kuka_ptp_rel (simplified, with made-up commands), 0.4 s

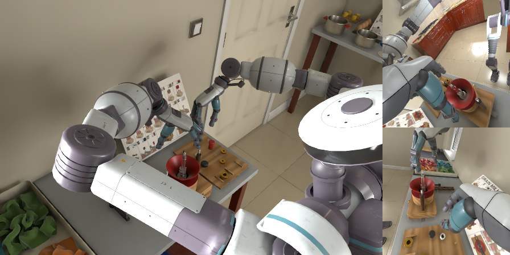R joints 97 63 -82 91 120 -65 -37, 678 -301 1001, -27 14 -95, 47 88 -1, 24, tips 21 36 153, 30 80 155, 6 80 154. L joints 125 26 -112 94 -37 60 98, 618 -67 1066, 0 -5 -100, 62 78 -4, 119, tips 22 14 152, 30 -130 153, 6 -128 155. Torso joints 496. Base. Camera -22 675 1992, 47 -59 -65, -72 -69 11

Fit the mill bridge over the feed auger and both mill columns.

R: PTP_REL {A1 0.04, A2 -0.02, A3 -0.02, A4 0.07, A5 -0.07, A6 0.02, A7 0.11}
L: PTP_REL {A1 0.25, A2 1.04, A3 -0.30, A4 -0.45, A5 0.08, A6 -0.50, A7 0.86}
L: GRIP(115.4)
L: SET_thumb({thumb_x -0.1, thumb_y -6.6, thumb_z 1.5})
L: SET_index({index_x -0.1, index_y 4.8, index_z 1.5})
L: SET_middle({middle_x 0.0, middle_y 2.6, middle_z 0.0})
